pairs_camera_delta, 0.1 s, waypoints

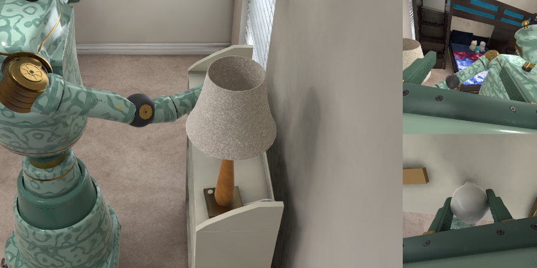R 70 5 1810, -2 72 70, 41 64 -65, 55. L -109 -504 1504, -28 71 -64, -96 -23 16, 110. Camera 1339, 3 -71 -70

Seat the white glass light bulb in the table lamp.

R: position x=-7 y=-12 z=-24 rotation rx=-0.1 ry=-0.1 rz=+0.3 grip=-6 | L: position x=+0 y=+1 z=-1
